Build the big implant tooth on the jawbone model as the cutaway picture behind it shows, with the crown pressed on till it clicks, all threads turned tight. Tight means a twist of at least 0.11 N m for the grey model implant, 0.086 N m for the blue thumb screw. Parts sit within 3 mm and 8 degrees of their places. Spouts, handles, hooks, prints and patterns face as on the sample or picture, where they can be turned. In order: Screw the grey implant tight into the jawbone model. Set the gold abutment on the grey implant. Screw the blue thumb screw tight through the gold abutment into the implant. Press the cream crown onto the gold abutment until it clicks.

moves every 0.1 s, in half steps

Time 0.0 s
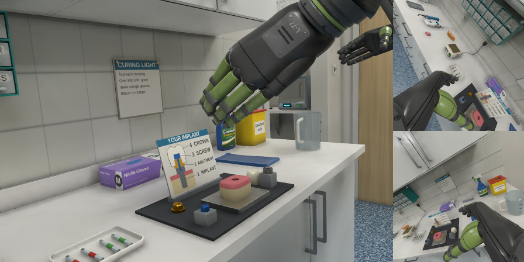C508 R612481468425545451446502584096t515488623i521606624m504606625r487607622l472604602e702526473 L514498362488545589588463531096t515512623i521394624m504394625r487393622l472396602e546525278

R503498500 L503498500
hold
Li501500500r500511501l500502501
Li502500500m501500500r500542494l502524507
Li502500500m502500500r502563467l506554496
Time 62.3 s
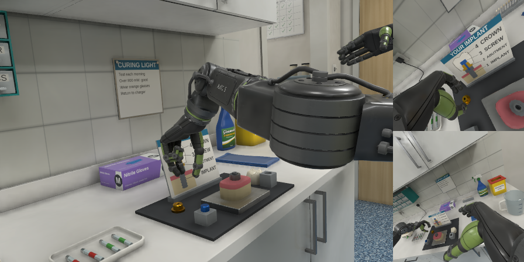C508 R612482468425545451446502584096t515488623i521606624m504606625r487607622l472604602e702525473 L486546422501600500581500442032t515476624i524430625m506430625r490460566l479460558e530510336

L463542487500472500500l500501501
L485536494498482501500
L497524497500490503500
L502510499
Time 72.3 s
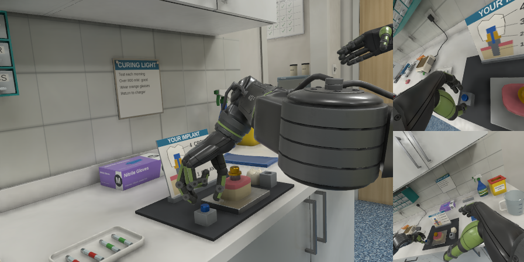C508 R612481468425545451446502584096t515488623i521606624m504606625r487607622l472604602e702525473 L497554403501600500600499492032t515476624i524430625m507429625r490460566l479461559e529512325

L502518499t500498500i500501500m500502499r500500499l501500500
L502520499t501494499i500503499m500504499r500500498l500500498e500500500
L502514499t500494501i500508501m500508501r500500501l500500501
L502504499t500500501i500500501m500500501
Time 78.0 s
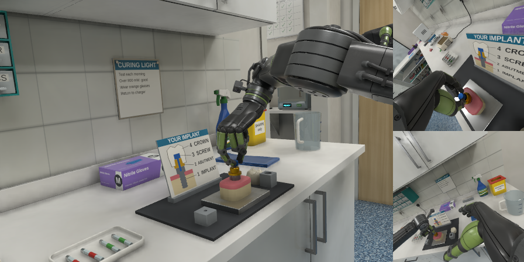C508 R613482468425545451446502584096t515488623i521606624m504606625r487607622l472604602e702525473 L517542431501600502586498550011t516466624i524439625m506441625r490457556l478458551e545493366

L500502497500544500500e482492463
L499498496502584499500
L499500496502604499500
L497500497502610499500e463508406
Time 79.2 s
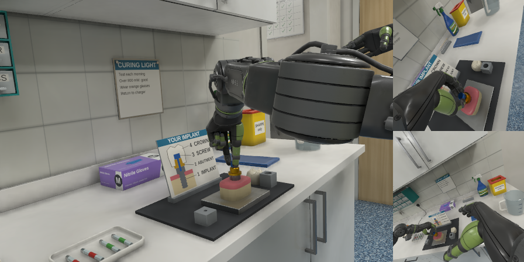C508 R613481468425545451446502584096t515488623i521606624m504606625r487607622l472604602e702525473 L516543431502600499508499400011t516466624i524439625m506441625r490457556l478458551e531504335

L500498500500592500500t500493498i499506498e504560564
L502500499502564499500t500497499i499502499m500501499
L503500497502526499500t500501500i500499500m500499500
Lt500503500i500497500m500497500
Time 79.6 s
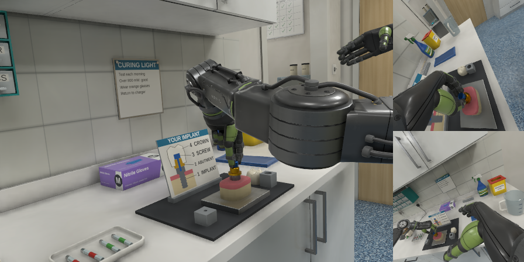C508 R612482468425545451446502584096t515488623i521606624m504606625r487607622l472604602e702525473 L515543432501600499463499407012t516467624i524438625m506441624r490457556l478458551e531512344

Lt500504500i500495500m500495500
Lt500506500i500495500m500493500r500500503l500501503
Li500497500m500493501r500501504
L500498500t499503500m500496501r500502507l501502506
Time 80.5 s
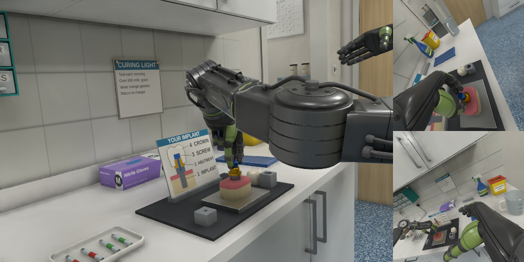C508 R613481468425545451446502584096t515488623i521606624m504606625r487607622l472604602e702525473 L515543432501600498463499407025t515473624i524433625m506433625r490459565l478460558e531512344

Lr500500502l501500501
L503496500
hold
Ll500501501
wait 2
L502498496500462500500
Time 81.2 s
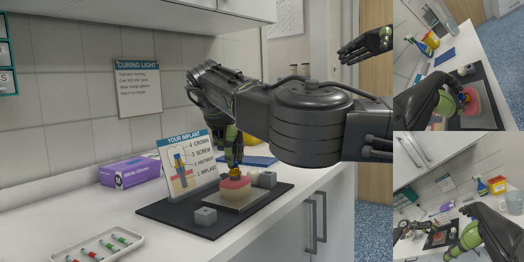C508 R613481468425545451446502584096t515488623i521606624m504606625r487607622l472604602e702525473 L516543432501600498463499407025t515473624i524433625m506433625r490459566l478461560e531512345

L502498496498422501500l501500500
L503496495501408502500
L505496496501408502500
L506498498500408500500
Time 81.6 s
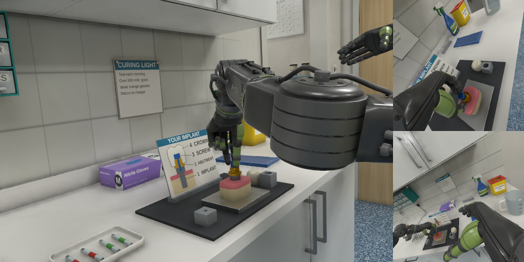C508 R613481468425545451446502584096t515488623i521606624m504606625r487607622l472604602e702525473 L516543431501600499517499401025t515473624i524433625m506433625r490459566l479461560e530509334

L504500499500406500500
L503498500501404502500
L503498500500398503500
L504498499498392501500
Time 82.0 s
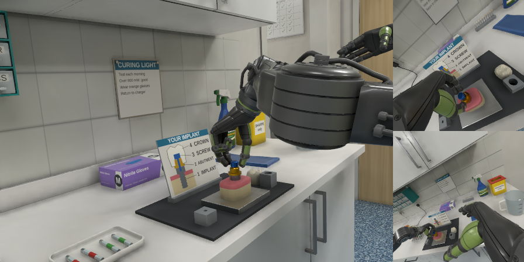C508 R612481468425545451446502584096t515488623i521606624m504606625r487607622l472604602e702525473 L516543431501600500583499445025t515473624i524433625m506433625r490459566l479461560e531505341

L504496502498390501500e529478591
L503498500498390501500t500497500i500504500m500505500
L504500499497390500500e546482599
L504502499497398500500i500504500m500505500e555472594
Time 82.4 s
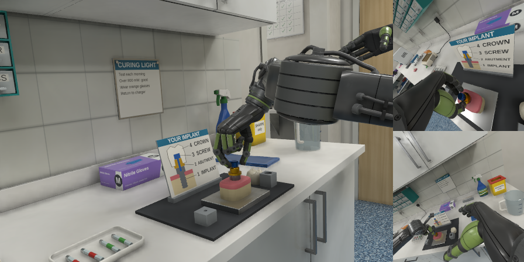C508 R613482468425545451446502584096t515488623i521606624m504606625r487607622l472604602e702525473 L517543431500600501597499524020t515471624i524436625m506437625r490459566l479461560e539501361

L504496499498438501500t500497500i500504500m500505500
L503496497500478500500i500504500
Lt500497501i499500500m500500499
Lt500497501i499499500
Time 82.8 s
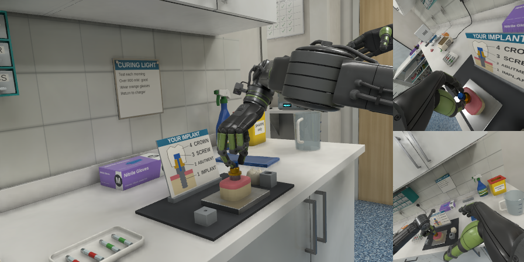C508 R613481468425545451446502584096t515488623i521606624m504606625r487607622l472604602e702525473 L517543432500600501586500551015t515469624i524438626m506439626r490459566l479461560e543498368

Lt500499501i499501500m500501500
L502498499500508500500t500497498i500504499m500504499r500500499l500500499e502488496
L499498498500546500500t500494498i499507499m500506499r500500497l500500497e486472462
L499498496500586500500t500498499i499505499m500503499l501500497
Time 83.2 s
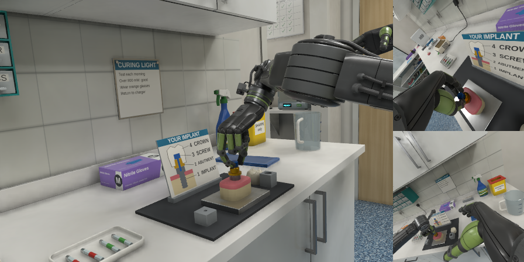C508 R613482468425545451446502584096t515488623i521606624m504606625r487607622l472604602e702525473 L517543432500600500590500544013t515466624i524438626m506440625r490459566l479461559e542495364

L501498494502604499500t500497499m500503499r500500497
L500498497502608499500t500495498r500500497l501499497
L500498497502610499500t500494498i500505498m500503499
L500498497502610499500t500493498r500500497l500500498
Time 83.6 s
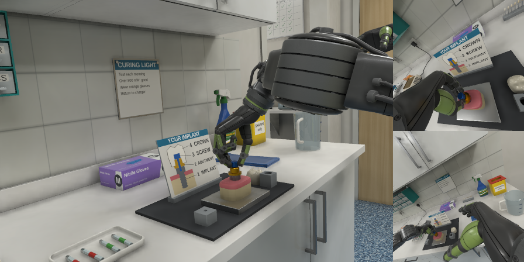C508 R612481468425545451446502584096t515488623i521606624m504606625r487607622l472604602e702525473 L516543431500600500595500468012t516466624i524438626m506441625r490460562l479461555e533498344

L502498499502602499500t500492498i499506498m500504498r500499497l500500498e483526436
L502498499502594499500l500500498
L502496499502590499500r500499497l500499498
L502496499502588499500m499505498
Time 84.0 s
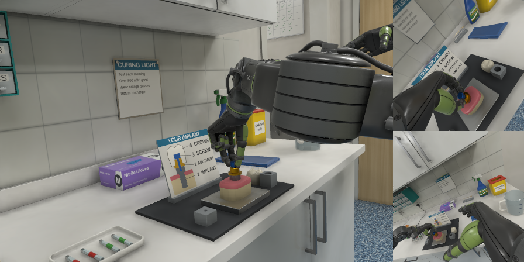C508 R612481468425545451446502584096t515488623i521606624m504606625r487607622l472604602e702526473 L516543431500600500547500412011t515466624i524438625m507441625r490459559l479460553e531504333

L500498500502588499500r500499498l500499499
L501496502502588499500l500499499
L503496500502588499500t500493498m500504499e505548559
L503498500502564499500t500497499i500502499m500501499
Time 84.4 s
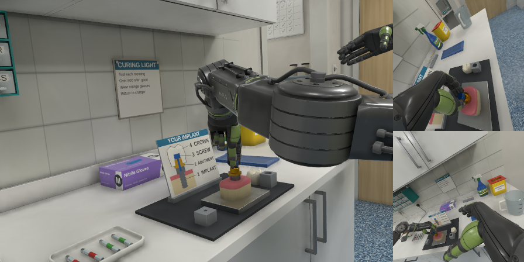C508 R612481468425545451446502584096t515488623i521606624m504606625r487607622l472604602e702525473 L516543431500600500482500402011t515466624i524439625m506442625r490458557l478459551e530512340

Lt500500499i500499500m500499500r500501501l500501501
L503498497500478503500t500502500i500496500m500497500
L502496496498434501500t500504500i500495500m500495500
L503496495498412501500t500505500i500495500m500492500r500500502l501500502
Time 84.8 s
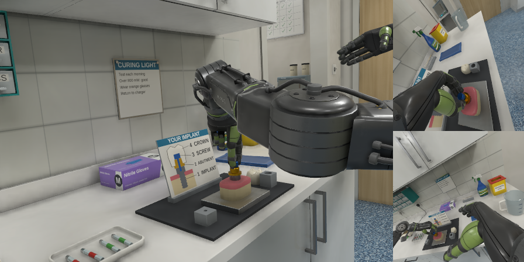C508 R613481468425545451446502584096t515488623i521606624m504606625r487607622l472604602e702525473 L516543431500600500486500401017t515469624i524436625m506439625r490459558l478460552e530513338

L503498497500408500500m500493500r500502503l501500503
L502498499500408500500m501496500r500501506
L502498499500408500500l501502503e502494512
L503498500500404500500t500501501m500500501l501502503
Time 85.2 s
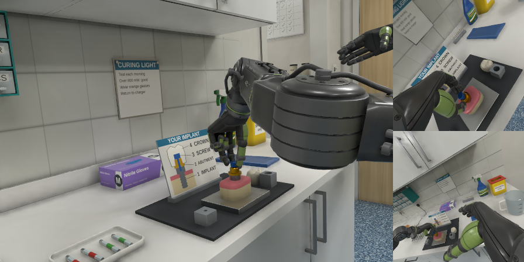C508 R613481468425545451446502584096t515488623i521606624m504606625r487607622l472604602e702525473 L516543431500600500552500415025t515473624i524433625m506432625r490460563l479460555e530510335

L503498500500398500500r500500502
L504498499498394501500r500500502l500500502
L504498499498390501500e526474588
L503498500498390501500t500497500i500502500m500503500l500499502
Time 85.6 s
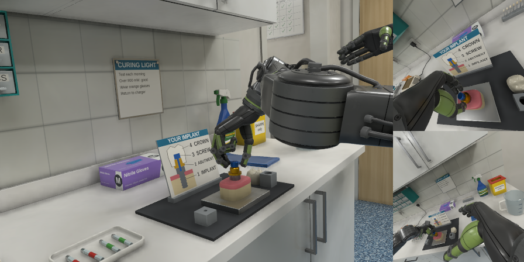C508 R612482468425545451446502584096t515488623i521606624m504606625r487607622l472604602e702525473 L516543431501600501597500477026t515474625i524433625m506432626r490460565l479462558e533506349

L504498499497390500500t500494500i500505500m500506500e544476596
L504502499497392500500t500494500e555462594
L503496497498424501500t500495500i500505500m500506500e545464567
Lt500499500i500501500m500501500
